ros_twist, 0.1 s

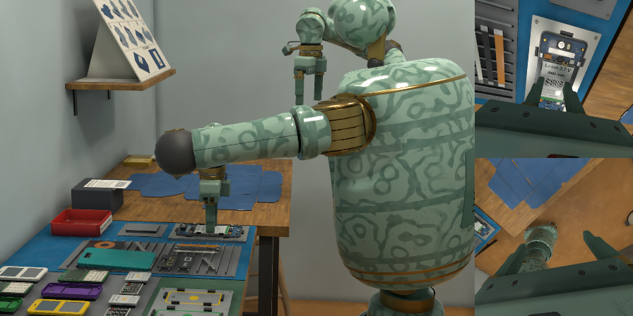R 392 -268 293, 0 0 -100, 0 -100 0, 110. L 449 149 25, 1 0 -100, 44 -90 0, 38. Base. Camera -394 1418 548, 51 -83 -23, -85 -52 1

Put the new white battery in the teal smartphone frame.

right_twist: {linear: {x: 0.000, y: 0.000, z: 0.000}, angular: {x: 0.00, y: 0.00, z: 0.00}}
right_gripper: {position: 0.110}
left_twist: {linear: {x: 0.006, y: 0.001, z: 0.071}, angular: {x: 0.03, y: 0.00, z: -0.05}}
left_gripper: {position: 0.038}
cmd_vel: {linear: {x: 0.000, y: 0.000}, angular: {z: 0.00}}
